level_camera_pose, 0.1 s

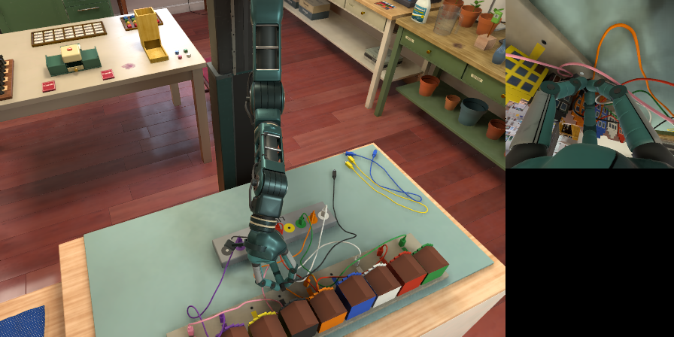R 67 804 437, 33 89 -31, 71 -2 70, 3, tips 0 -14 152, 2 1 151, -13 7 152. Base. Camera 1708, 0 70 72, 100 0 0
R517701359533589469571498570003t500500500i500500500m500500500 B500500500

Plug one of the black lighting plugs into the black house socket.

R516700359531589465571503570000t500506497i494496496m507496496
